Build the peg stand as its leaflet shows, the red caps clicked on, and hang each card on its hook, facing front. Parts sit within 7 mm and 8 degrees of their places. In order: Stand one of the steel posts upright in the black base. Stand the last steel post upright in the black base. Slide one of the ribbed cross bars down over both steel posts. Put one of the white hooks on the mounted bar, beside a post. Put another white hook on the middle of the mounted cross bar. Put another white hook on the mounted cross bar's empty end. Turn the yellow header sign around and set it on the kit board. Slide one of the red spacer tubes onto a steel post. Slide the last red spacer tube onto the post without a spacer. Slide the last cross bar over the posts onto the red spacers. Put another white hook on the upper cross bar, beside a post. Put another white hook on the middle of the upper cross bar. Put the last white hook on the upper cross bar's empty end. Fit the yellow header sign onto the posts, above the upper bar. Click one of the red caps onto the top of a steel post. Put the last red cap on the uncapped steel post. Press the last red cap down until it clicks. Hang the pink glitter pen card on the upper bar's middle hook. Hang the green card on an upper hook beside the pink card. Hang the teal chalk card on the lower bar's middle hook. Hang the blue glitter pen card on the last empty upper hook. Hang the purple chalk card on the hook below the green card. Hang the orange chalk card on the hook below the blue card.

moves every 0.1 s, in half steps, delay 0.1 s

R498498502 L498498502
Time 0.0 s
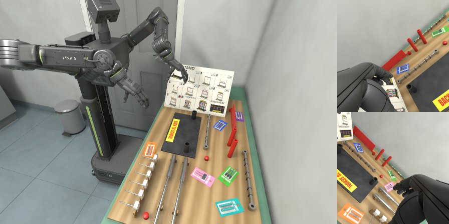C537 R471599396500600500598500479080t513490603i518589604m503590605r489590602l476588586e374554395 L517606464500600500402500521081t513510603i518411604m503410605r489410602l476412586e487542543

hold
Ri501500500r500491501l500498501
Rm501500500r500464495l502480506
Ri502500500m502500500r502446473l505455497
Rr502457456l506449473
Rr502480463l503468461
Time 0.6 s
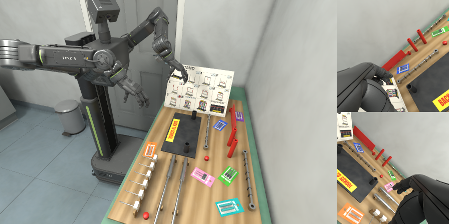C537 R471599396500600500598500479080t513490603i519589604m505590605r490543587l479554589e374554395 L517606464500600500402500521081t513510603i518411604m503410605r489410602l476412586e487542543

Rl502489471
Rl501499488
Rr500500496l501500495
R498494504r500501497l500501497 L498494504
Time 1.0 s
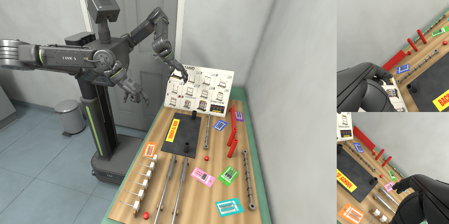C537 R471599396500600500598500479080t513489603i520589604m505590605r491533559l482532553e374554395 L517606464500600500402500521081t513510603i518411604m503410605r489410602l476412586e487542543

R498482504r500501497l500501497e502484500 L498482504e500484498
R498466502l500500499e502466500 L498466504e500468498
R498448502r500500499e502454500 L498448502e500454498
R498438502e502450498 L498438502e500450500
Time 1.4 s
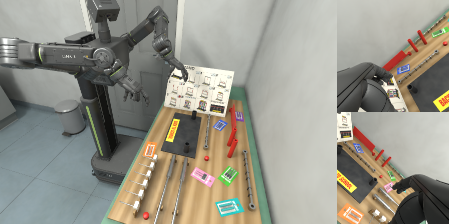C537 R472596396500600500598500479080t513489603i520589604m505590605r492534556l482533550e374549395 L517602464500600500402500521081t513510603i518411604m503410605r489410602l476412586e487538543

R498438504e502450498 L498440502e500448500
R498440504e502448498 L498442502e500448500
R498446502e502448498 L498448502e500448498
R498448502e500448498 L498448502e500448498
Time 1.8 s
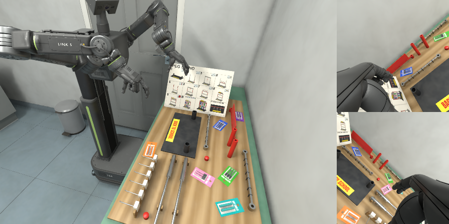C537 R472585396500600500598500479080t513489603i520589604m505590605r492534555l482533550e374540395 L517592464500600500402500521081t513510603i518411604m503410605r489410602l476412586e487528543

R498446502e502448500 L498446504e500448498
R498448504e502450500 L498448504e500450500
R498452504e502452498 L498452504e502452498
R498462504e502452498 L498462502e504454496
